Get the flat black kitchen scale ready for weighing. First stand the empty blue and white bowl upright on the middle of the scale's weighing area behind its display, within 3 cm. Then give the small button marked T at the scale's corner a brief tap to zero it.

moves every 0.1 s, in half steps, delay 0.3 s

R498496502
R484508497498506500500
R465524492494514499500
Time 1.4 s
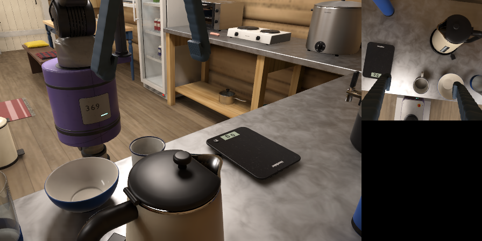C527 R488539379500600500419500441190e432407469

R442542485492522497500
R422554480491528496500
R415562476489530496500
R415562476488530498500
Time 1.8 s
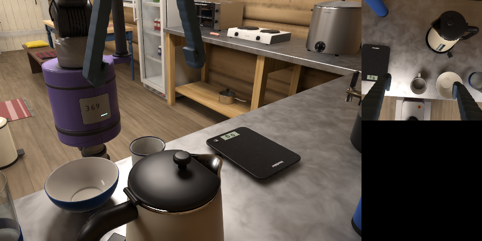C527 R483543377500600498415499447190e431406470

R415562478488532498500
R415566474488532498500
R421568475488532500500
R431570477490532500500
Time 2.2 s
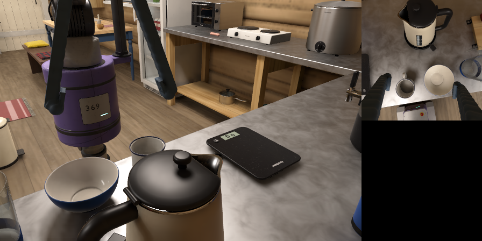C527 R465558372503599490405499468190e422403471

R453566481490526500500
R472556485492518501500
R489534492494512501500
R498512498
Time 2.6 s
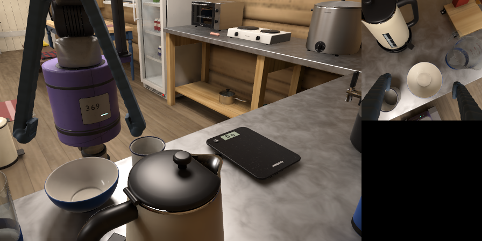C527 R447575366502598482400501493190e417404467

R500500502
hold
hold
hold
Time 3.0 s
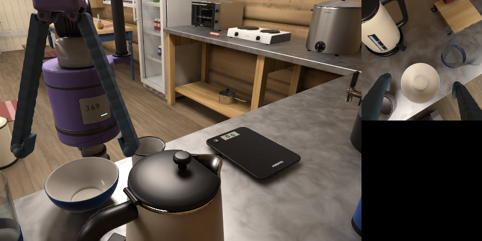C527 R446580365501598479400500499190e418406465

hold
R498494502
hold
hold
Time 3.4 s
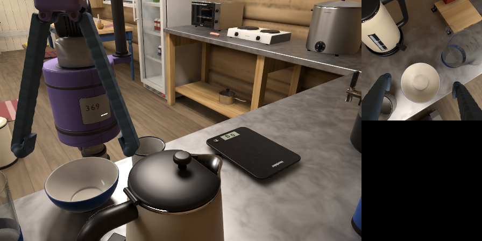C527 R446580365500598479400500499190e418406465

hold
R500524498
R503554496
R504576491
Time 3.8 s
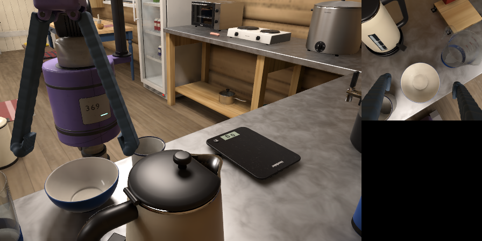C527 R446580365500598479400500499190e418405465

R502578490
R499564492
R499544494
R498520498
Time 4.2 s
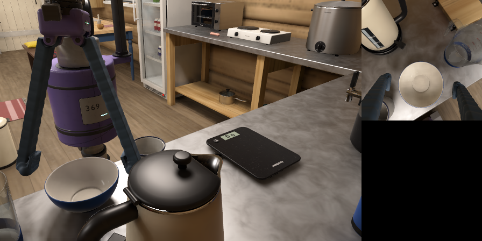C527 R447593363500598480400500499190e421410458

hold
hold
hold
R500498500500500500460
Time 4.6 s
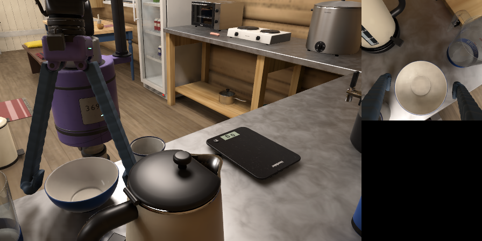C527 R447602362500598479400500499190e423415451

R500498500500500500460
R498496502500500500460
R498496502500500500460
R498492502500500500490
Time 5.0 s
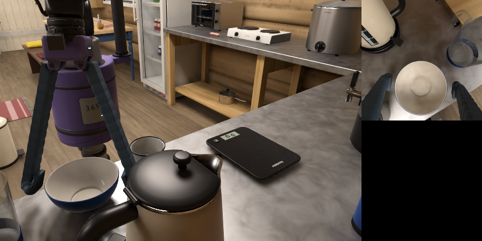C527 R447602362500598479400500499164e423415450

R500474500500500500490
R500450502500500500490
R504420503500496500500
R513402508500492500500
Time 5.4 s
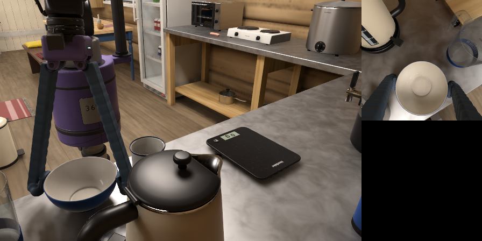C527 R447601362500598479400500499160e423415451

R536404517500488500500
R558418527500484500500
R579446535500480500500
R594470540500480498500
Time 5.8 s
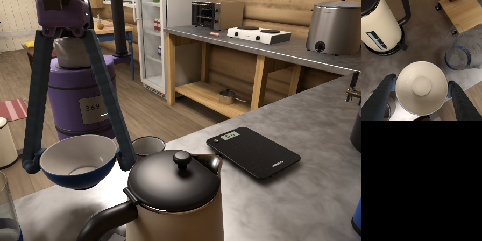C527 R450582364502598479400500493160e420407463

R600488541500482498500
R602494543502482498500
R600496545503480496500
R598496544501480496500
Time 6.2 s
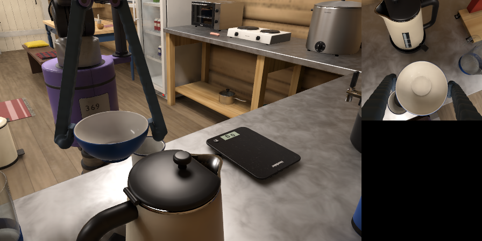C527 R467574370503598479402499481160e424405469

R598496544501480496500
R600496545501480496500
R600498543503482496500
R600496543503482496500
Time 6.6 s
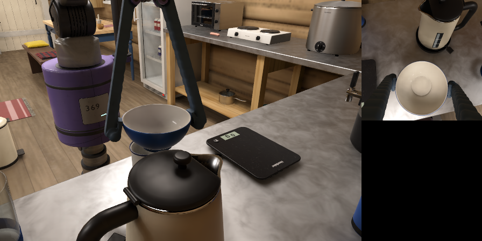C527 R489574380505598480406498467160e433405472

R600496543501480496500
R598496544501480496500
R598496544501482496500
R600496543501482496500
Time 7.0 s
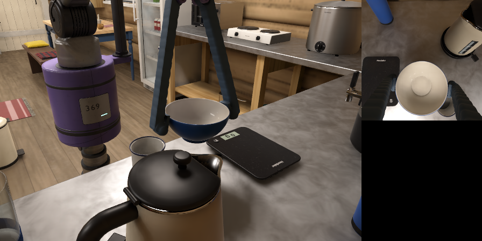C527 R512575389508598481411498454160e442408475

R600502543502480498500
R594512542502480498500
R583536536501482496500
R562556528501482496500
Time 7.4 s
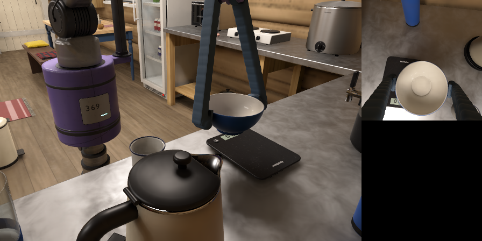C527 R534575398511598483419499442160e452411477

R534558516501484496500
R509548506501486496500
R498524502
hold
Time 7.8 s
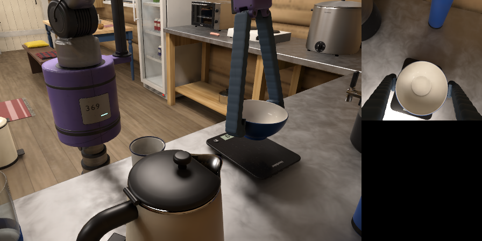C527 R550585405513598485428499431160e465418476

R498494502
hold
R500498500
R504508501
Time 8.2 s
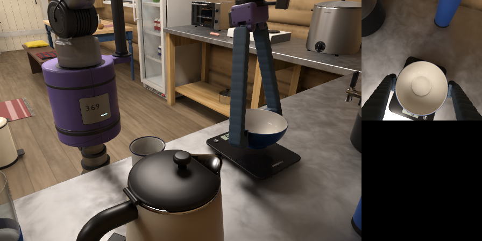C527 R551590406515598486431500428160e466420474

R508520501
R506524501
R504518503
R500510502
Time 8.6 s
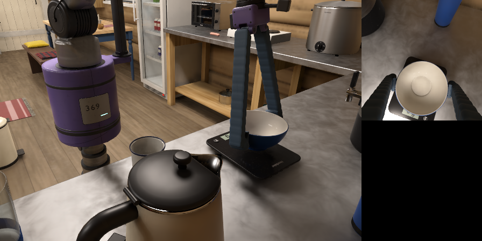C527 R552593405515598486431500428160e468422473

R498506502
hold
hold
hold
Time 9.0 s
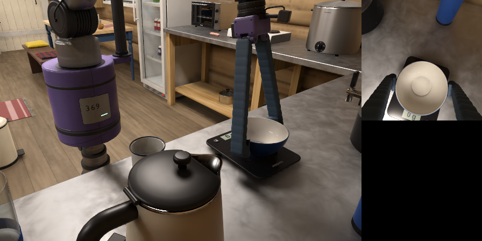C527 R553597405515598486431500428160e470424472

R500498502500500500530
hold
hold
hold
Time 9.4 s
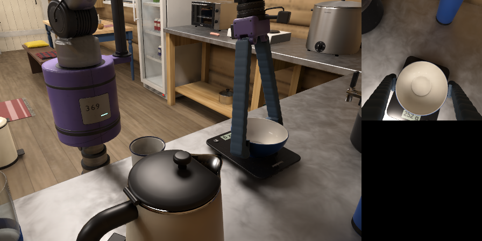C527 R552597405515598486431500428160e470424472

R498492502
R493466505
R488434510
R485410516
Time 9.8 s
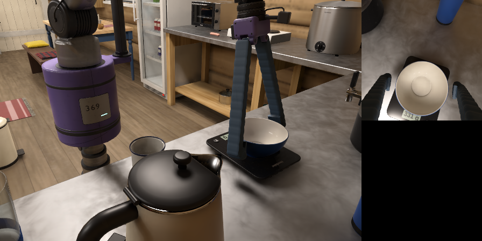C527 R553597406515598486431500428190e470424472

R485408516
R490442508
R497478504
hold
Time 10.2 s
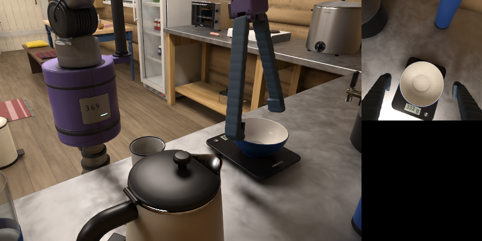C527 R550583408516598486431500428190e464418476

hold
R473496513498500500460
R447498525498500500460
R422496537498500498460
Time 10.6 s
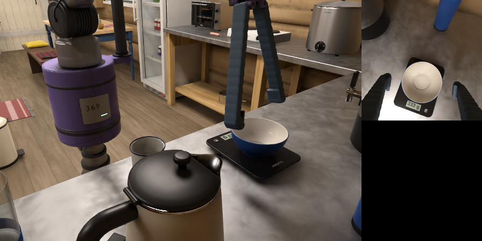C527 R550578408515598486431500428190e461415479

R411502543498500498460
R415526541498500498460
R429552532498500500460
R465574512500500502460
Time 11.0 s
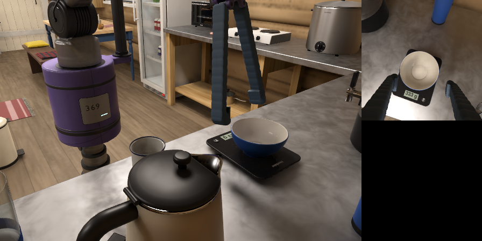C527 R537579414517597484431500428143e454410483

R496578499500500502460
R509564494500500500460
R507542495500500500460
R502518498498500500463
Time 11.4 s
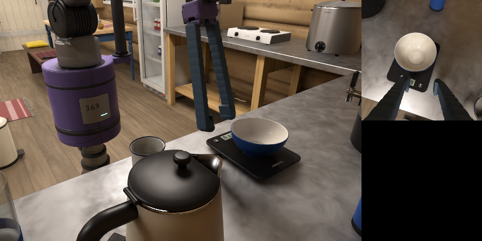C527 R526591419519597483431500428064e449407485

hold
hold
hold
hold
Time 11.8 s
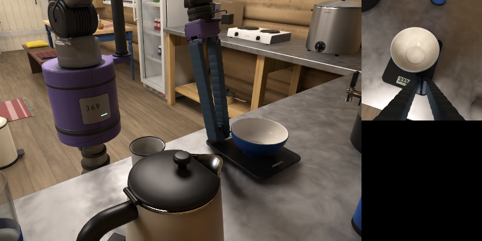C527 R527600418518597482431500427000e456412479

R500500500
R500504500
R500506500
R500506502
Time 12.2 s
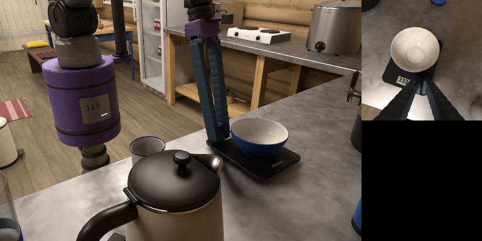C527 R527600418519597482431500427000e456412480

R498506502
R498506502
R498508502
R500498500
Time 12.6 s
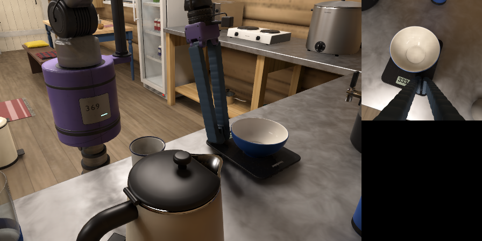C527 R527601418519597482431500427000e457412479

hold
hold
R498498502
hold
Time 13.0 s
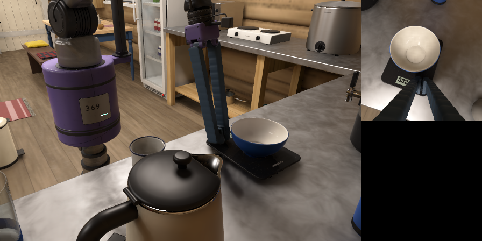C527 R528602418519597482431500427000e457413479

hold
R495476505
R490450508
R485420514
R480406519
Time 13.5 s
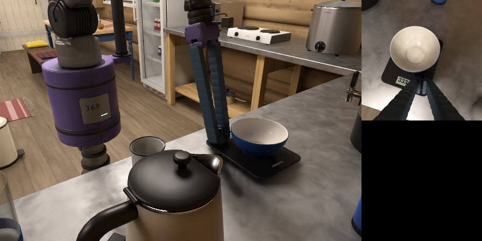C527 R527601418519597482431500428000e456412480

R478406522
R478418520
R488450512
hold
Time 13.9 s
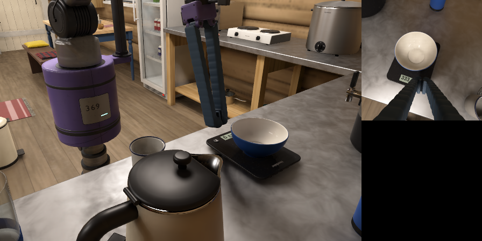C527 R525587420519596481431500427000e447405487

hold
hold
hold
hold
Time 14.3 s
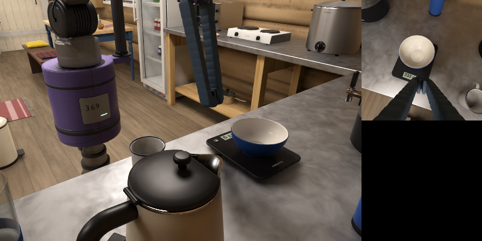C527 R522576423519596481431500427000e439400493

R485484514500500500540
R471466527500500500540
R463454536500500500540
R463456536502500500540
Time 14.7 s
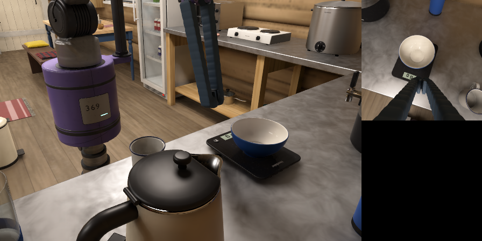C527 R522576423519597482431500427000e440400493

R470464529502500500540
R476472522502500502540
R486484512502500502540
R498494502500500500540
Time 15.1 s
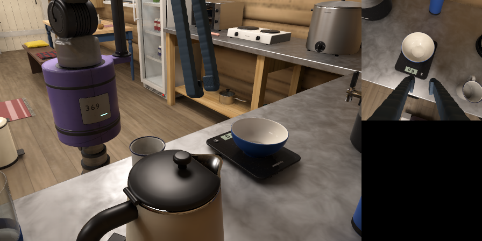C527 R515568430519596482431500427055e430396501

R500498500500500500540
R500498502500500500540
R500498500500500500540
hold
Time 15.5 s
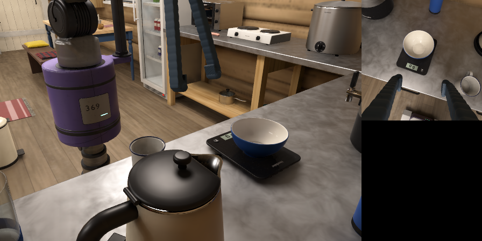C527 R512564432519596482431500427133e426394505

hold
hold
hold
hold
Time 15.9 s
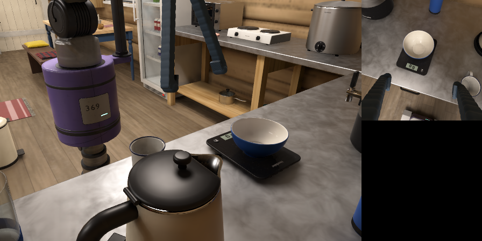C527 R512565432519596482431500427190e426394504

hold
hold
hold
hold
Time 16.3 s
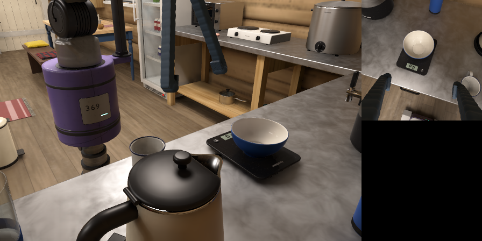C527 R512565432519596482431500427190e426394504

hold
hold
hold
hold
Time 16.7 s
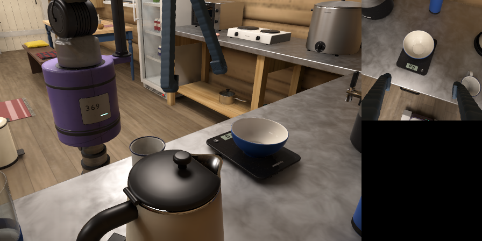C527 R512565432519596482431500427190e426394504

done
